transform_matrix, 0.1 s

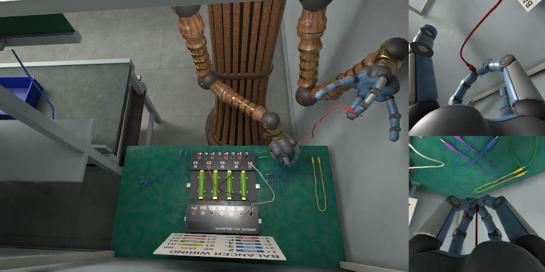R 541 230 196, 45 42 -79, -12 90 42, 7, tips 0 -13 178, 14 0 179, 0 13 178, -12 0 179. L 572 298 767, 82 -57 0, -5 -7 -100, 4, tips 0 13 161, 116 0 177, 1 -11 161, -116 0 176. Base. Camera 934 -63 1466, -39 -11 -92, -4 99 -10
right matrix: -0.885 -0.116 0.452 0.541 0.097 0.902 0.420 0.230 -0.456 0.415 -0.787 0.196; gripper: 0.007; thumb: 0.000 -0.013 0.178; index: 0.014 0.000 0.179; middle: 0.000 0.013 0.178; ring: -0.012 0.000 0.179
left matrix: -0.564 -0.049 0.824 0.572 -0.821 -0.075 -0.566 0.298 0.089 -0.996 0.001 0.767; gripper: 0.004; thumb: 0.000 0.013 0.161; index: 0.116 0.000 0.177; middle: 0.001 -0.011 0.161; ring: -0.116 0.000 0.176
base: 0.000 0.000 0.000

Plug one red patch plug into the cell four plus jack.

right matrix: -0.885 -0.115 0.451 0.541 0.096 0.903 0.420 0.230 -0.456 0.415 -0.788 0.198; gripper: 0.000; thumb: 0.000 0.003 0.168; index: -0.012 -0.001 0.162; middle: 0.000 -0.009 0.164; ring: 0.012 0.000 0.163
left gripper: 0.000; thumb: 0.000 0.002 0.153; middle: 0.000 0.005 0.148; ring: -0.115 0.000 0.177
